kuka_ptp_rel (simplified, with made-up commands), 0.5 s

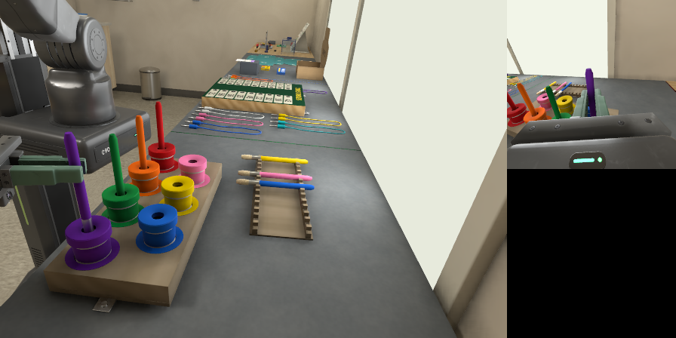R joints 73 59 82 76 96 -142, 376 -353 178, 85 52 -7, 52 -85 0, 12. Torso joints 458. Camera 693 -635 382, -23 86 -46, 95 30 7

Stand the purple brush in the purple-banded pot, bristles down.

PTP_REL {A1 -0.01, A2 4.46, A3 -1.35, A4 -0.31, A5 -0.76, A6 -3.10}
GRIP(11.1)
